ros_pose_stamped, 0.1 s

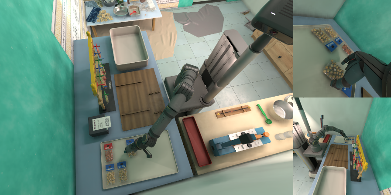R 532 373 29, 3 0 -100, 100 -3 3, 37, tips 12 5 104, 12 74 105, 5 37 62. Base. Camera 489 485 1001, -13 -42 -90, -97 23 3
pose: {position: {x: 0.5324, y: 0.3729, z: 0.0286}, orientation: {x: 0.719, y: 0.695, z: 0.008, w: 0.010}}
gripper: {position: 0.0371}
thumb: {thumb_x: 0.0124, thumb_y: 0.0053, thumb_z: 0.1044}
index: {index_x: 0.0124, index_y: 0.0735, index_z: 0.1051}
middle: {middle_x: 0.0053, middle_y: 0.0365, middle_z: 0.0619}
base: {forward: 0.0000, left: 0.0000, turn_left: 0.000}

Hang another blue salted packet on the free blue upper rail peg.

pose: {position: {x: 0.5315, y: 0.3734, z: 0.0160}, orientation: {x: 0.719, y: 0.695, z: 0.011, w: 0.011}}
gripper: {position: 0.0369}
thumb: {thumb_x: 0.0123, thumb_y: 0.0055, thumb_z: 0.1044}
index: {index_x: 0.0124, index_y: 0.0738, index_z: 0.1051}
middle: {middle_x: 0.0053, middle_y: 0.0366, middle_z: 0.0619}
